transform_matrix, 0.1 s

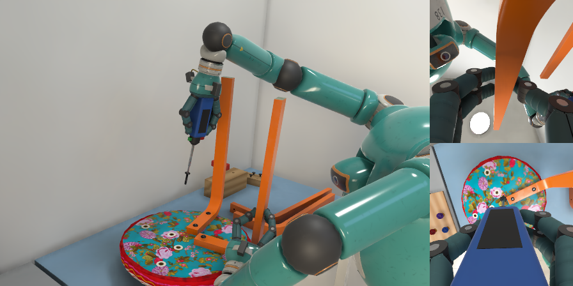R 557 26 386, 17 0 -99, -61 -79 -10, 36, tips 0 -25 145, 12 28 146, -12 28 147. L 366 119 209, -24 -84 49, 96 -26 3, 13, tips 0 17 145, 12 -12 146, -12 -13 146. Base. Camera 364 1021 663, 13 -95 -30, -98 -16 7
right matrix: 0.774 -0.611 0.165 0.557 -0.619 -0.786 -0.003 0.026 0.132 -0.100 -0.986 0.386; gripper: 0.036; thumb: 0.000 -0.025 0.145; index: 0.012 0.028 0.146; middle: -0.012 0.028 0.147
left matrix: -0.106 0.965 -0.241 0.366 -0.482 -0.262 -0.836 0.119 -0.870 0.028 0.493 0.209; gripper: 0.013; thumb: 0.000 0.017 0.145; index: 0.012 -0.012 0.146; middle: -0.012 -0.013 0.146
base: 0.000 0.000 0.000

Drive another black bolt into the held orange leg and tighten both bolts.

right matrix: 0.814 -0.570 0.114 0.512 -0.574 -0.819 0.009 0.054 0.088 -0.073 -0.993 0.357; gripper: 0.020; thumb: 0.000 0.004 0.132; index: 0.012 0.004 0.139; middle: -0.012 0.004 0.139
left matrix: -0.106 0.964 -0.242 0.366 -0.483 -0.263 -0.835 0.119 -0.869 0.029 0.494 0.210; gripper: 0.000; thumb: 0.000 -0.008 0.132; index: 0.012 0.009 0.136; middle: -0.012 0.012 0.132
